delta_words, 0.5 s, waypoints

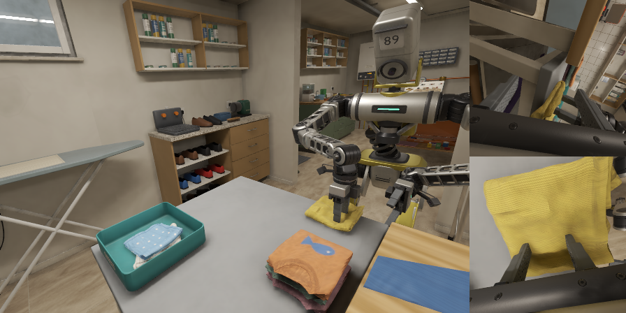R 324 435 625, 0 100 0, 71 0 70, 56. L 491 449 627, -75 34 -57, -23 -94 -25, 91. Base. Camera 460, -2 31 95, 100 7 0

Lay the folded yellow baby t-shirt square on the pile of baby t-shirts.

R right 23 down 2 away 2 tipaway 0 open 1 L right 0 tipaway 0 close 1 B500500500
